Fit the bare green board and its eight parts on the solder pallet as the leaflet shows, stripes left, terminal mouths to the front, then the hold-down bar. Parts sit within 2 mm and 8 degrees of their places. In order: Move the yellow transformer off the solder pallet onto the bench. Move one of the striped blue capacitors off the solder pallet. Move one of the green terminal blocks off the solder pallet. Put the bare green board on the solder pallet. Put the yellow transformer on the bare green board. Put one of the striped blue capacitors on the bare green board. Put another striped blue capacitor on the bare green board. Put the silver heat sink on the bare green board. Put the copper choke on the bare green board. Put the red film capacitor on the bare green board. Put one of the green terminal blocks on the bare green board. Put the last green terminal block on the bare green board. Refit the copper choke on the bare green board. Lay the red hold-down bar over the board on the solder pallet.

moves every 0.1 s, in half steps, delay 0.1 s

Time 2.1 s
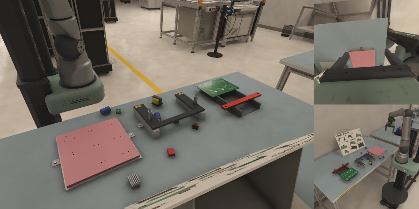C534 R401551337500600500449500586110e405467424

hold
R512498511500496500500
R532496525500488500500
R557498544500476500500
R576506559500466500500
R586516569500458500500
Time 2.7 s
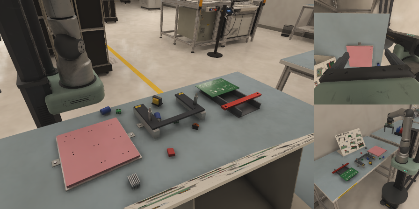C534 R410551344500600500438500579110e407466429

R589524572500454500460
R589530572500454500460
R589534572502454499460
R586536570502454499480
R586538569500452500500
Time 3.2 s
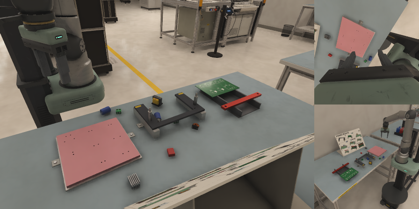C534 R434559364500600500411500545053e411465443

R586540569499452498500e508500518
R586542569501452497500e509500510
R585544567502452499500
R585544567500452500500
R583546567500452500500
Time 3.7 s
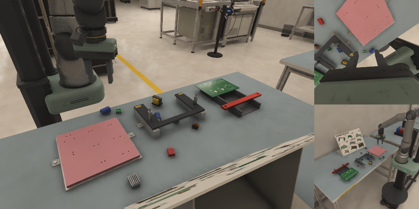C534 R458570382499600500400499500050e413465446

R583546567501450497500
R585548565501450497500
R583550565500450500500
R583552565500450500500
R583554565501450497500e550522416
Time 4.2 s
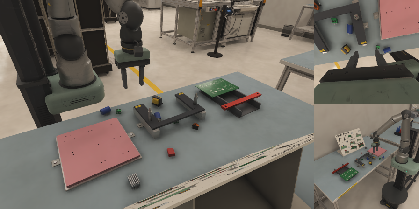C534 R481584401499600500411499454050e418466433

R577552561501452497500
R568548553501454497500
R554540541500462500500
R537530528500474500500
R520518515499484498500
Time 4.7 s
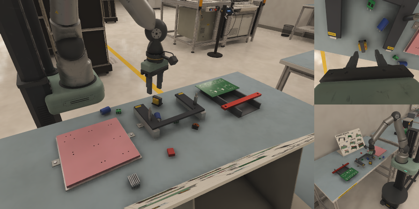C534 R499596415499600500437499422050e434473415

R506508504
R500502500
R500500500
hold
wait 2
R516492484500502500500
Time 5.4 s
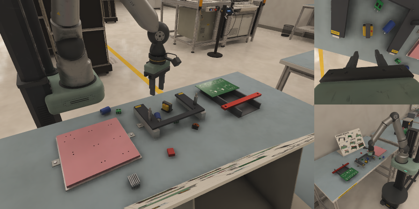C534 R500598416500600500441500419050e437475413

R532486468500506500500
R539492460502508499500
R542500461502508499500
R536508467500506500500
R524512477498506501500
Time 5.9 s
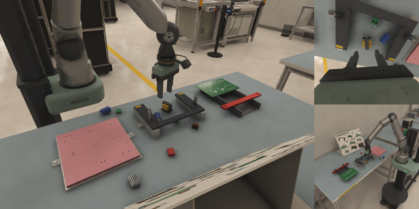C534 R509597408500600501436501423050e440478408

R511508488
R503502497500500500500
hold
hold
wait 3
R501524497
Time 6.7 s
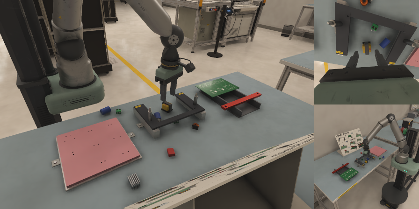C534 R511598406500600500435500424050e443480406

R503546495
R501548497
R500538500499502498500
R500522500
R500508500500500500500
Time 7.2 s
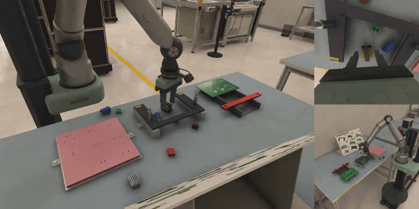C534 R512608405500600500434500425050e449484403

hold
R500498500
R500498500500500500475
hold
R500500500
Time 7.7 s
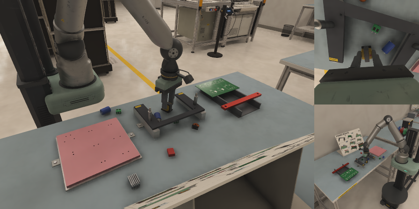C534 R512608405500600500435500424031e449484402

hold
R500496500
R500476500
R500454500
R499454498
R500464500
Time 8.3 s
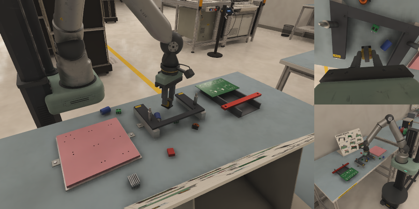C534 R512602405501600500435500424031e446482404

R500480500
hold
hold
hold
R509486476500518500500
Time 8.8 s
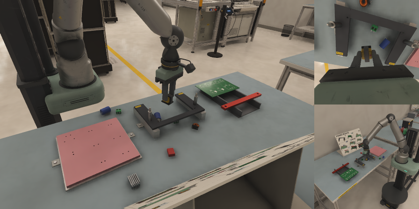C534 R512598405500600500435500424031e443480406

R518472452500536500500
R523472436500552500500
R527478428500564500500
R528484425500570500500
R526490426500572500500
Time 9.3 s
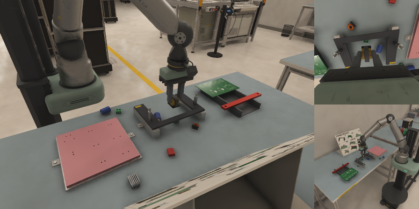C534 R517592390500600501408500460031e444481404

R525498429498572501500
R526504431498570501500e525524479
R526514432500570500500
R523522436500570500500
R522534444499562498500
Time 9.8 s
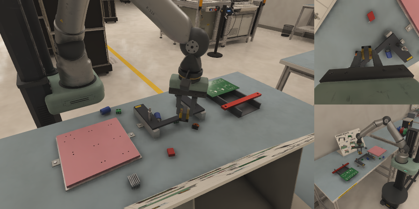C534 R524594371500600501404500527031e451487399

R517540455497552499500
R510540472498536501500
R506532485500520500500
R503518495
hold
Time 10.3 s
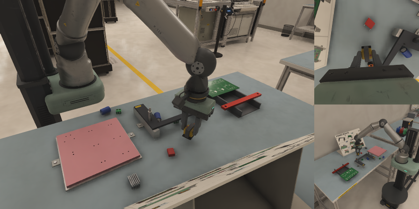C534 R527604362500600500419500559031e459495395

hold
R498500501
R500504500
R500508500
R500510500
R498510501
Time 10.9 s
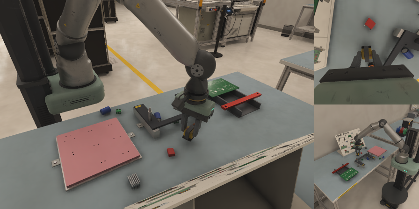C534 R527605362500600500419500559031e459496394

R499510503
R501510502
R500510500
R500508500
R500504500
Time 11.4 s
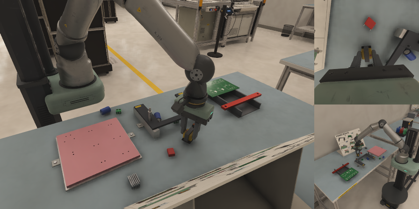C534 R527608362500600500419500559031e460497394

hold
hold
R500502500
R500504500
R500506500
hold
R500500500
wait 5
R500500500500500500512
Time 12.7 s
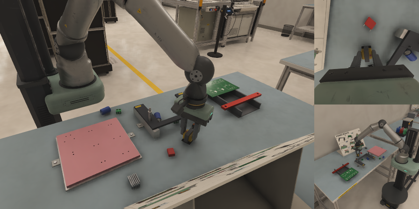C534 R527608362500600500419500559031e460497394

hold
hold
R500486500
R500462500
R494442506500504500500
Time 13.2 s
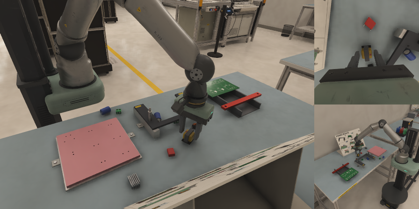C534 R527606362500600500419500559043e460497394

R483434518500510500511
R464442539500526500500
R443456563500544500500
R429482578500556500500
R424508582501564502500
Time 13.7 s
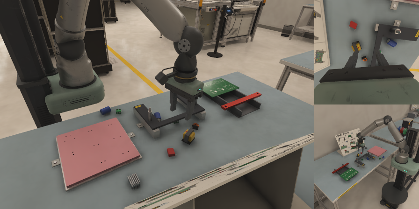C534 R518592373501600499437501577054e451484404

R430528576501562502500
R440538566501554502500
R455540549502540499500
R471534528502528499500
R486524515501516502500
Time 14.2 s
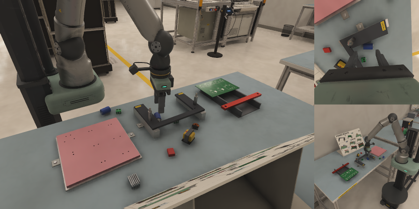C534 R502600390501600500480500598054e445476417

hold
hold
hold
hold
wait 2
R502524499500502500494
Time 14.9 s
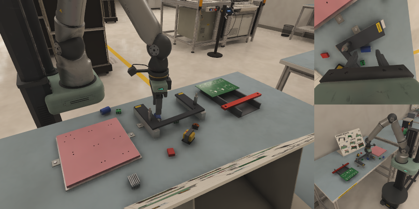C534 R501602391500600500485500599054e446476417

R502546499
R502548499502502499500
R499536498
R499520498499500498500
R500508500
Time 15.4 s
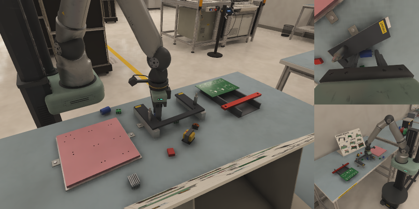C534 R501612391500600501486499599048e451480414

R501502502500500500487
hold
hold
hold
R499498498
R499476498
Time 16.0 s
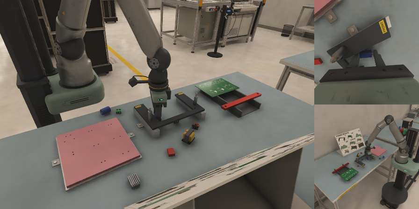C534 R501612391500600500486500599041e452481414

R499454498
R500452500
R501464502
R501480502
hold
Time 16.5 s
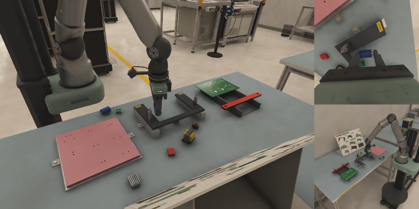C534 R501603391500600500486500599041e446477417

hold
hold
R506486485500482500500
R514472472500462500500
R517466463500446500500
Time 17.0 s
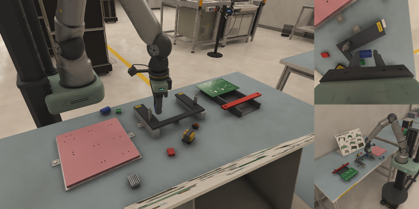C534 R501601390500600500481500598041e445476417

R518468460500436500500
R518472458500434500500e487506468
R518476460500434500500
R519482462500432500500
R518488465500432500500
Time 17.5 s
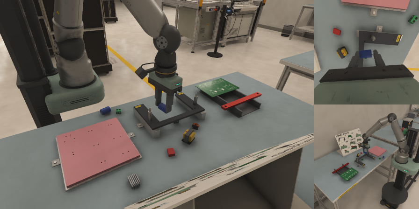C534 R506593379500600501430499571041e443478410

R517498463500432500500
R515508463499434498500
R516526465499434498500
R515542470500438500500
R513556477500452500500
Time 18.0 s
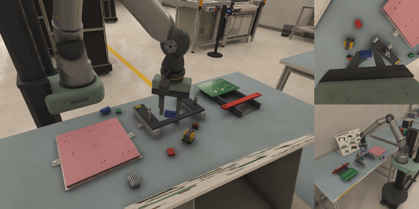C534 R511594369500600500401500515041e444483400

R506558485499468498500
R502546493499482498500
R501530497500492500500
R502514499
hold
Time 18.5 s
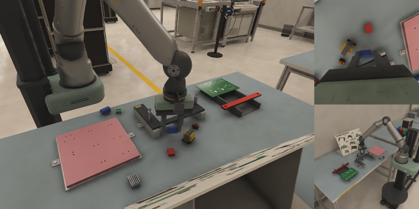C534 R513607366500600501401500487041e448490392

R500500500
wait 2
R500504500500498500500
R500508500
R500510500
R498510501
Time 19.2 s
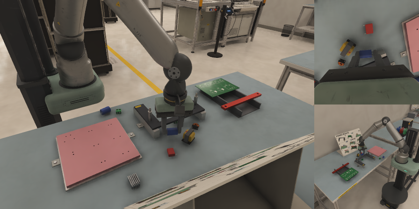C534 R513608366500600501401500486041e449491391

R498512501498500501500
R500512500
R500510500
R500508500
R500506500
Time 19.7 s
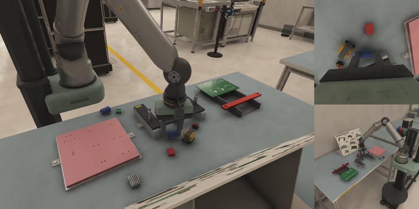C534 R513611366499600500401499486041e450492391

hold
hold
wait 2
R500504500
hold
hold
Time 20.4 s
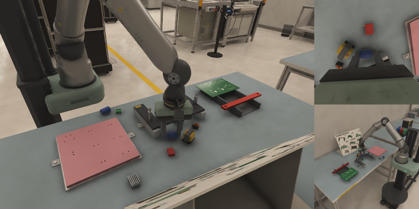C534 R513612366499600500401499486041e451493391

R500500500
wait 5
R500500500500500500512
hold
hold
hold
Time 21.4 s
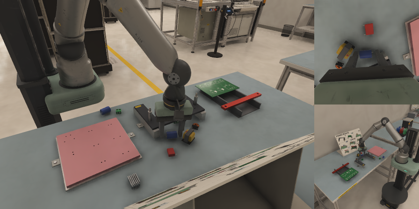C534 R513612366499600500401499486053e451493391

R500488500
R500466500
R501452510497498499500
R506450523493496498500
R512460549484492497486
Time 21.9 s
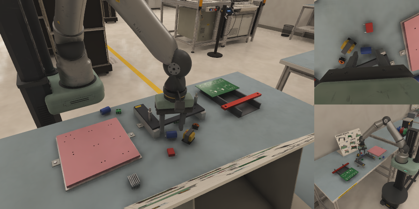C534 R513604367500600498401500485053e448489393

R519476576473484496500
R521492590468480494500
R521502584470482491500
R517512564474484492500
R512518542481488494500
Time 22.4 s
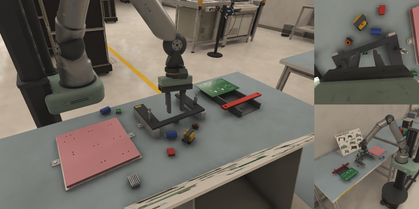C534 R518601387508596474404500470039e451480414

R508516523490494495500
R503508509496498499500
hold
R500500500500500500500
hold
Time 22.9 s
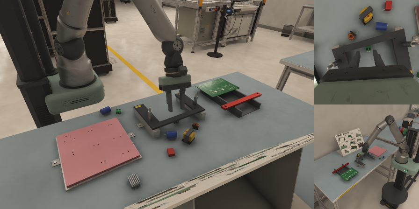C534 R519603392511594468406500466039e454480421

hold
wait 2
R502518499500502500489
R502536499
R501538496500502500500
R499530490500502500500
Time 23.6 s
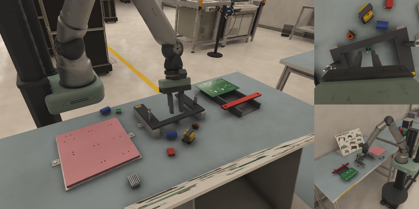C534 R520607391511594468406500467028e457482420

R497518484
R496508480
R495504485
hold
hold
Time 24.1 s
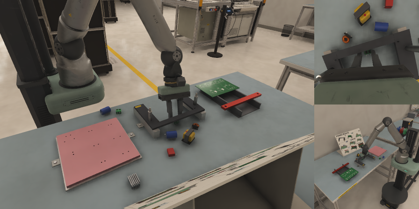C534 R519611388511594468405500468028e460484419

R501502502500500500485
hold
hold
hold
R498506501
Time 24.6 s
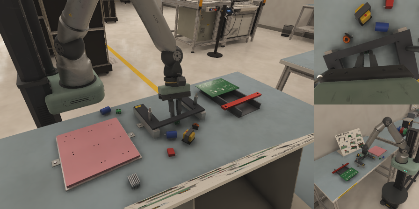C534 R519611388511594467405500468015e460484419

R501504510
R502498520
R504480518
R503464509
R501464504
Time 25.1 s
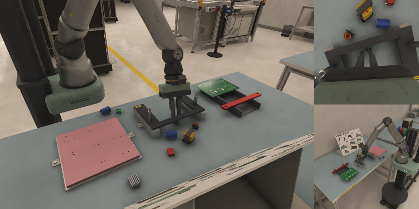C534 R520610391511594467405500468013e459483420

R501474502
R501486502
hold
hold
R494490494500504500526
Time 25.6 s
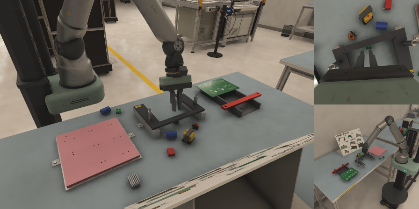C534 R520604392511594468405500468013e455480421

R486482490500508500500
R489486493
hold
hold
hold
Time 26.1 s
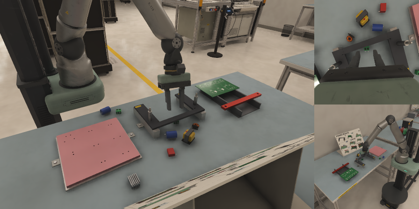C534 R518601390510594467404500472039e453479421

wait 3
R499516498500502500493
R501534496
R503536495500502500500
R504528492
R501524491
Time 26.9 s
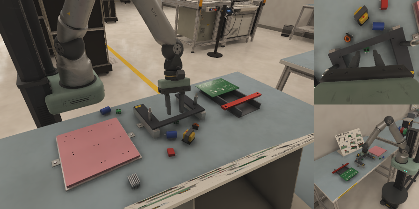C534 R518607390509594467404500473039e457481420

R503522491
R501514496
hold
hold
R502500499500500500481
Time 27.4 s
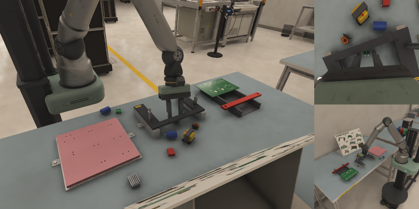C534 R518611388509594467404500473032e460484419

hold
R500500500
hold
R500498500
R499488504
R499476509
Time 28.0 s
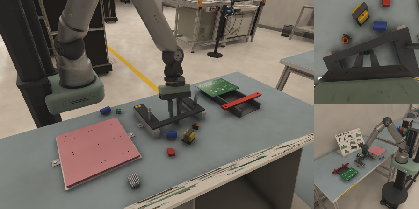C534 R519611388509594467404500473020e460484419

R497468509
R496466508
R497468505
R499474503
R500484500
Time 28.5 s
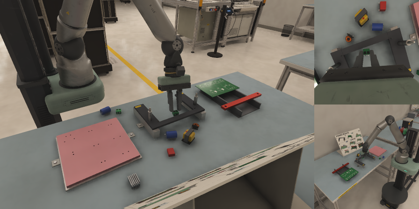C534 R518602390509594467404500473020e454480421

hold
R500500500
hold
R501498504
R506482523500492500500
R511466551500484500500
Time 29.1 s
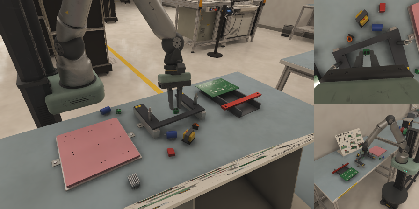C534 R518600391509594467404500472020e453479422

R517462585500472500500
R523470608500460500500
R525484620500452500500
R524498625500448500500e500496519
R524516625500448500500
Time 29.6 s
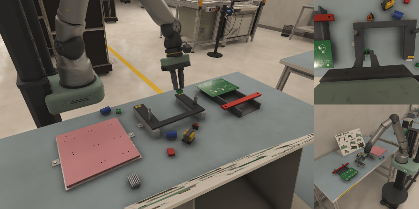C534 R524593418520594472419500441020e448474430

R524530616502450499500
R520546599502456499500
R514552575500464500500
R509548546500476500500
R505538522502488499500
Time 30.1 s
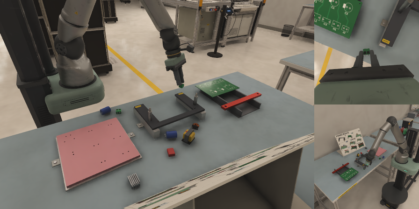C534 R529603444529594482449499414020e456478434

R501520508502496499500
hold
R500500500
hold
hold
hold
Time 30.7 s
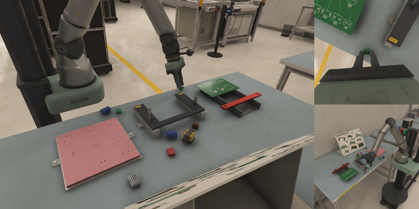C534 R529607446530594484452500412020e460480435

R500502500
R500506500
R500510500
R500510500
R500510500
R499510498
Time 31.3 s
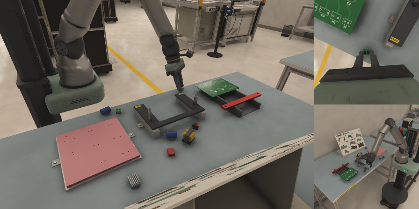C534 R529609446530594484452500412020e462481436

R500510500
R500508500
R500506500
hold
hold
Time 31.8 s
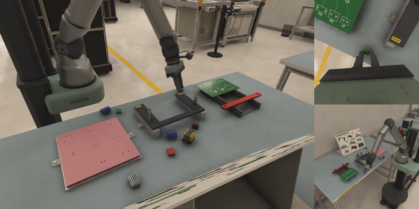C534 R529611446530594484452500412020e463482437

R500504500498500501512
hold
hold
hold
R500486500
